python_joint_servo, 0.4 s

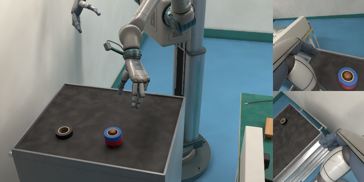R joints 142 45 59 113 119 55 -112, 457 25 246, -33 76 -57, 85 -2 -52, 93, tips 15 -10 122, 21 103 119, 4 105 123, -13 105 119, -28 101 98. L joints 163 16 -29 98 -47 -42 122, 508 574 171, 35 6 -93, 11 -99 -3, 88, tips 15 4 122, 24 -99 121, 6 -99 123, -8 -32 78, -18 -32 70. Torso joints 677. Camera 903 1528 873, -34 -76 -55, -90 43 -3
right.servo_j([2.474, 0.792, 1.036, 1.972, 2.081, 0.961, -1.953])
right.gripper.move(0.093)
right.move_thumb(0.015, -0.010, 0.122)
right.move_index(0.021, 0.103, 0.119)
right.move_middle(0.004, 0.105, 0.123)
right.move_ring(-0.013, 0.105, 0.119)
right.move_little(-0.028, 0.101, 0.098)
left.servo_j([2.836, 0.283, -0.508, 1.716, -0.821, -0.725, 2.124])
left.gripper.move(0.088)
left.move_thumb(0.015, 0.004, 0.122)
left.move_index(0.024, -0.099, 0.121)
left.move_middle(0.006, -0.099, 0.123)
left.move_ring(-0.008, -0.032, 0.078)
left.move_little(-0.018, -0.032, 0.070)
torso.move(0.677)

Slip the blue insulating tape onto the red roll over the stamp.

finish()
